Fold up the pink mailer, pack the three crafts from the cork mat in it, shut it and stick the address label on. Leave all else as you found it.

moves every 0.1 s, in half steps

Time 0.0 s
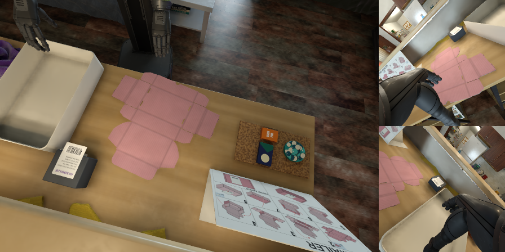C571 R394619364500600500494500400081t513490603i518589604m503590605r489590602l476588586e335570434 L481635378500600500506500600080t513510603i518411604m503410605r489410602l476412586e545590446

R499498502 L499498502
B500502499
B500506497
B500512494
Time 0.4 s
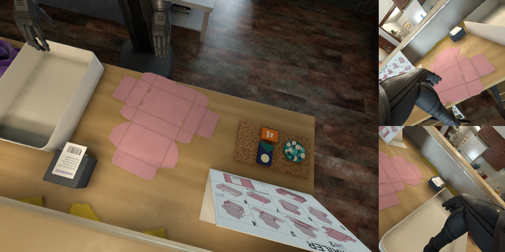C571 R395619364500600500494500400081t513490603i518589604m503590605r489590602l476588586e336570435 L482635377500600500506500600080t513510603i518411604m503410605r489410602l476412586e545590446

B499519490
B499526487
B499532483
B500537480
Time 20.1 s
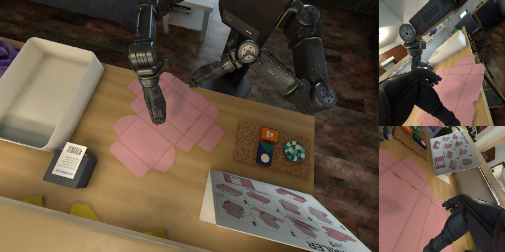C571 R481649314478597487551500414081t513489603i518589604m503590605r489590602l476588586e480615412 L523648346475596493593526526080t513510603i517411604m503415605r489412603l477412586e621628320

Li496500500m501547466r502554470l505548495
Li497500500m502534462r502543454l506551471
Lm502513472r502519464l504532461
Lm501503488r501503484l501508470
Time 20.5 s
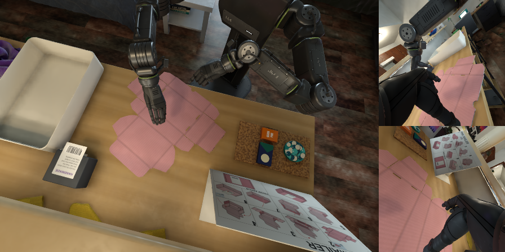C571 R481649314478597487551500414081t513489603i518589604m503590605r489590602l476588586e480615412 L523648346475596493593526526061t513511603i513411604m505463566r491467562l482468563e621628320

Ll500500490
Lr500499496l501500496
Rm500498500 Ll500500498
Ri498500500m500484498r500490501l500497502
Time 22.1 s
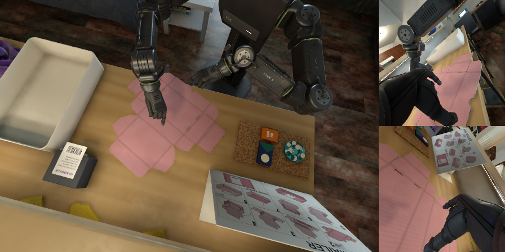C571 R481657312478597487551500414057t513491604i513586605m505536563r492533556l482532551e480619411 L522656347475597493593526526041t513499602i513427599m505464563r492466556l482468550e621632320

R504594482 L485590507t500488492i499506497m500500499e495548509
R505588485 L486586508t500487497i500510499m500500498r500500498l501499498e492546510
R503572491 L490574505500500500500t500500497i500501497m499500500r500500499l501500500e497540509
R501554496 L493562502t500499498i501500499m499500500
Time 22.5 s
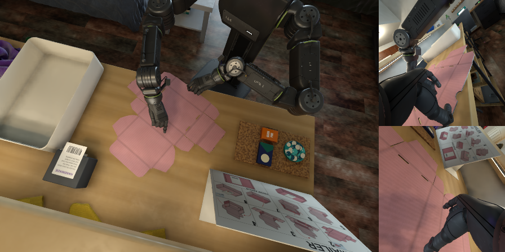C571 R482672309478597487551500414057t513491604i513586605m505536563r491534556l482533550e484626408 L519671348475597493593526526027t513489594i513434594m505464562r492466555l482467550e619639322

R500542500 L496542499t500492497i501507499m500500498r500500499l500500499
R501536503 L498522499t500502498i500498498m501500500r500500501l499500500
R501528503 Lt500497499i500503498m501500500r500500499l500500499
Lt500502498i500498498m500500502r500500501l500500501
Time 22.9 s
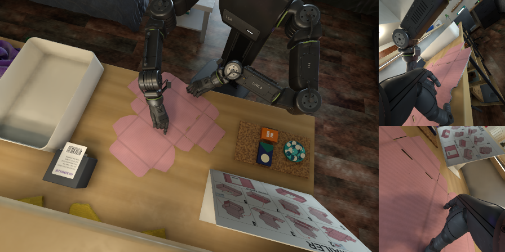C571 R482675309478597486551499414059t510490603i511586604m505536563r492534556l482533550e485629407 L519674348475596493593526526024t513486592i513435592m506464561r492466555l482467549e620642323

Lt499504499i499496499
Rt504502501
Ri503502500
R497522503502500501500t505502501i504502500
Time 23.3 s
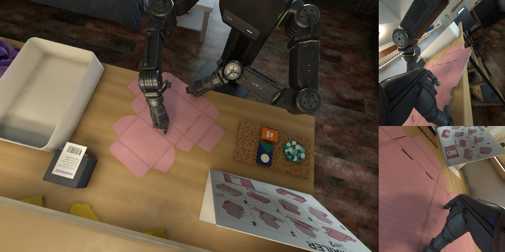C571 R482675309478597486551499414059t510490603i511586604m505536563r491534556l482533550e485629407 L519675347475597493593526526031t512490591i513431592m505464563r492466555l482467550e620642323

hold
Rt506503501i505502500 L499502497
L497502497
Rt507503501
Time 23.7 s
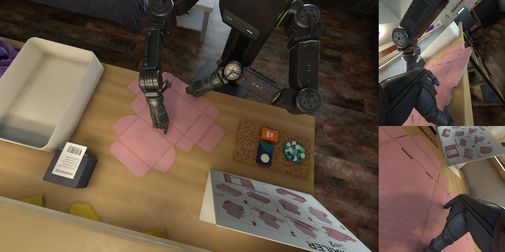C571 R482675309477596486551500414059t510490603i511587604m505536563r492534556l482533550e485629407 L519675347475597493593526526031t512491591i513430592m505464563r492466555l482467550e620642323

Ri505501500
Rt508503501i506501500
R497522501501500498500
L501500498
Rt508504502i506500501
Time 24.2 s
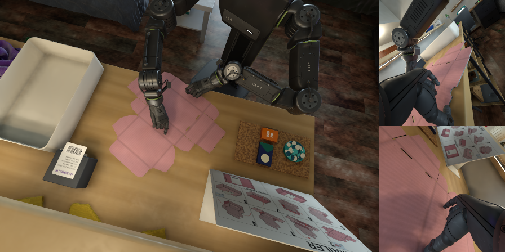C571 R482675309477596486551500414059t511490603i512588604m505536563r491534556l482533550e485629407 L519675347475597493593526526031t512491591i513430592m505464563r492466555l482467550e620642323

hold
Rt508504501 L497506497
Rt508504501 L495512496
Rt504504501i502497501m500500499 L494514493
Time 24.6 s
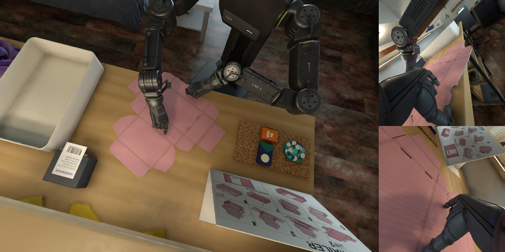C571 R481675309477596486550500414059t512490603i513588604m505536563r492534556l482533550e485629407 L519676346475597493593526526031t512491591i513430592m505464563r492466555l482467550e620643323

Rt502510503i500491503m500500498r500500498l500500498 L492508493
Rt501510503m500500497 L493504491
Rt502508502i501493502m500500497r500500497 L491504490
Rt503506502i502495502m500500497l501500498 L493504491
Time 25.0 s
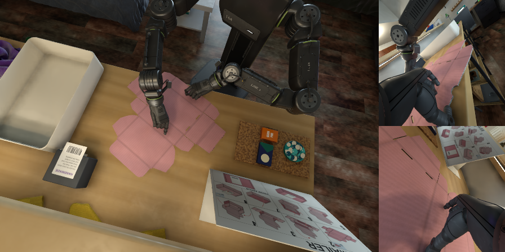C571 R482675309478596486551499414059t509490603i511587604m505536559r492533553l482533548e485630407 L518676346475597493593526526032t514492591i513430592m505464563r492466555l482467550e619643323

Rt503505502i502496502m500500497r500500498 L492504493
Rt503504501i502497501r500501498l500501498 L492498493
Rt503505502i502496502 L494488493t498498499
Ri502498501m500500501 L494476493t497497499
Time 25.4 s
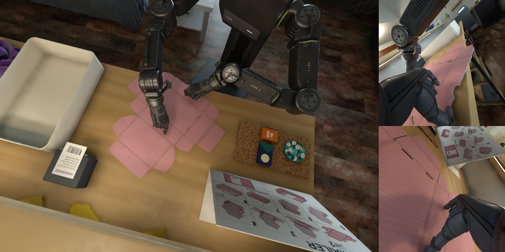C571 R482675309478596486551499414059t509490603i510587604m505536557r492534551l482534546e485630407 L518675345475597493593526526033t515493592i513430592m505464563r492466555l482467550e619642323

R497520503t504504502r500500501l500500501 L493462495
Rt504503501i503498501m500500502 L492448493t496496499
L489436490500502500500t495496498
Ri503499501m500500502r500500501l500499501 L483422481t495495498
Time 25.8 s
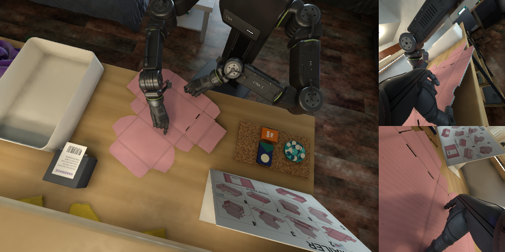C571 R482675309477596486550500414059t508490603i509587604m505536559r492534552l482534547e485629407 L517668344475597493593526526033t515493592i513430592m505464563r492466555l482467550e618639322

Rt505503501r500500501 L477408475e481444489
Rr500500501l501500501 L469402463t495495498e476440489
Rm500500501r500500501 L461400454e473442492
L458412451t494495498e467450497
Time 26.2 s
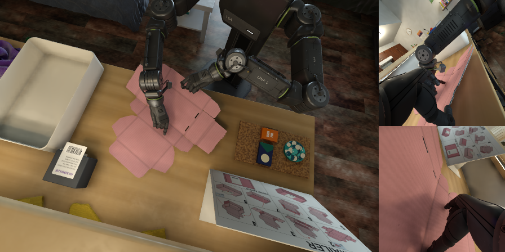C571 R482675309477596487550500414059t507490603i509588604m505536561r492534554l482533548e485630407 L513649339475597493593525526032t514491591i513430592m505464563r492466555l482467550e614629320

Rt506502501r500500501l500500501 L460428453t494495498
L483462481
L511492517
L535536545
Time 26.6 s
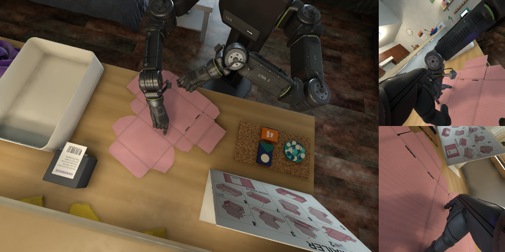C571 R482675309477596487550500414060t508490603i509588604m505536561r492534554l482533549e485629407 L511643337475597493593525526027t509487590i513430592m505464563r492466555l482467550e611624320

L545568557t503503501
L543602552t504504501
L535618545e531560509
L526626533e527564512
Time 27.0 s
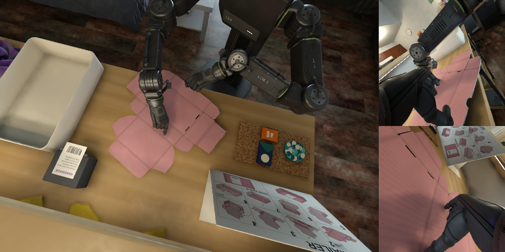C571 R482675309477596487550500414060t508490603i509588604m505536561r492534554l482533549e485629407 L518660346475597493593526526030t512490591i513430592m505464563r492466555l482467550e617633320

L518624526e522562515
L509600512
R497518503 L496564499
R499498508501498496500 L483530481
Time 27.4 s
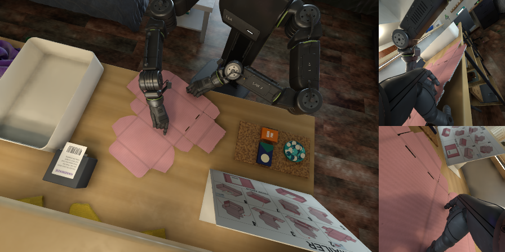C571 R482675309477596487550500414059t508490603i509588604m505536561r492534554l482533549e485629407 L519675347475597493593526526031t512490591i513430591m505464563r492466555l482467550e620642322

R501474515505494493500 L475512470
R505462534509488486500 L478502473
R511458557515480478500
R516468574519474471500t501499501i501501500m500500502r500500501l500500501e473494526
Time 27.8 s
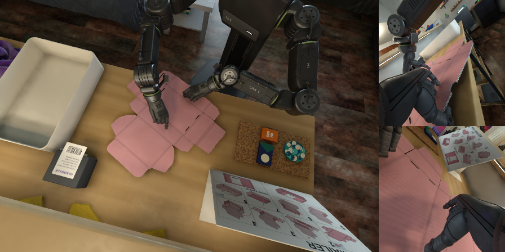C571 R483671315486599491557501418057t513492603i512586605m505536561r492534554l482533549e482628410 L516676343475597493593525526031t513490591i513430591m505464563r492466555l482467550e619642322

R519482577522472470500e478500524 Lt500501500
R514504561517478476500m500500501e486504514
R510528538512488485500e497518508
R506546519
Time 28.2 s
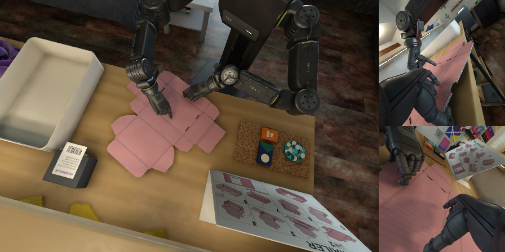C571 R485672324499600499566500425058t513491604i513588604m505536562r492534555l482533550e478628414 L516676343475597493593526526031t512491591i513430591m505464563r492466555l482467550e619642322

R505554508
R502542505
R501528504
Rt501502501
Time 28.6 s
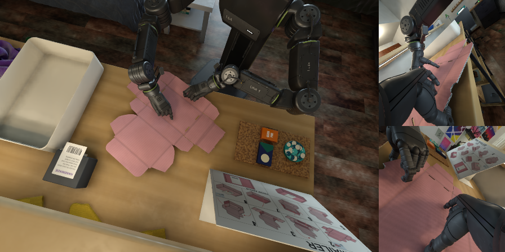C571 R486675325499600500566500425060t511490603i512588604m505536562r492534555l482533550e479631414 L516676343475596493593526526031t512491591i513430591m505464563r492466555l482467550e619642322

hold
Rt502503501 Lt500499500
Ri502499501
L493490502499500504500t501499499
Rt502504501 L488480504496500511500
Rt503504501i502498501 L487468502496502518500
